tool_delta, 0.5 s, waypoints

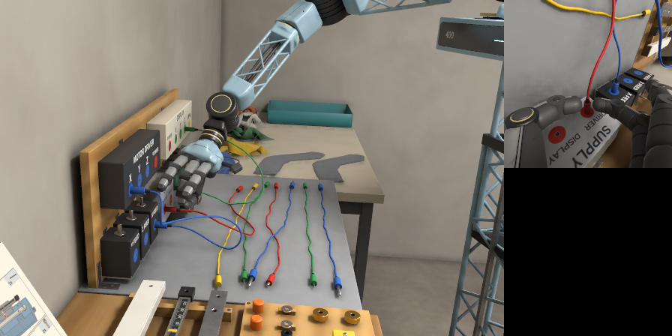R -150 472 1178, -31 70 -64, -7 -69 -72, 15, tips 0 -21 159, 30 100 174, 0 17 161, -30 99 174. Base. Camera 529, 1 30 95, 100 -4 0

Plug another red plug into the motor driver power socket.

R542502472525493493509t500497499i500521486m500505499r500525484 B500500500
